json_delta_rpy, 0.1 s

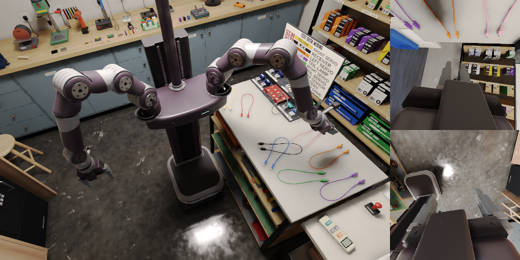R 239 -499 121, 0 0 -100, 0 -100 0, 94. L 458 592 168, 23 73 -65, -95 31 1, 20. Base. Camera 818 -180 978, -61 17 -78, 36 93 -8

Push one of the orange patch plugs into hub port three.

{"left": {"position": {"x": 4.5, "y": 9.1, "z": -9.2}, "rotation": {"roll": 1.1, "pitch": -0.3, "yaw": 1.5}, "grip": 0.49}}
